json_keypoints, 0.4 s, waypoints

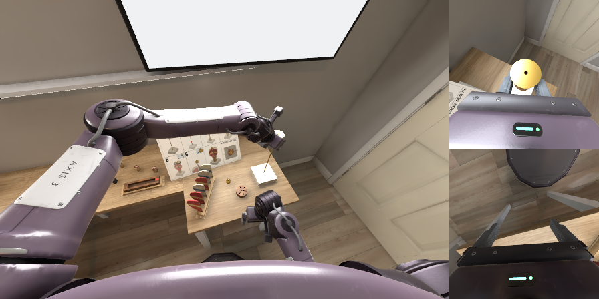R 304 -155 53, 0 0 -100, 0 100 0, 110. L 557 -246 280, 41 -59 -70, -82 -57 0, 40. Base. Camera 132 -6 739, 65 -3 -76, -5 -100 0
{"right": {"points": [304.6, -154.8, 173.0, 304.3, -219.7, 52.9, 304.3, -89.7, 53.0]}, "left": {"points": [508.0, -175.0, 364.0, 532.7, -262.8, 280.5, 582.0, -228.4, 280.5]}, "base": [0.0, 0.0, 0.000]}

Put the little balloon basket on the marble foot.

{"right": {"points": [304.8, -153.9, 173.0, 304.6, -219.0, 53.0, 304.6, -89.0, 53.0]}, "left": {"points": [506.8, -175.6, 356.4, 548.2, -252.1, 273.0, 565.5, -239.8, 273.0]}, "base": [0.1, 0.2, 0.000]}
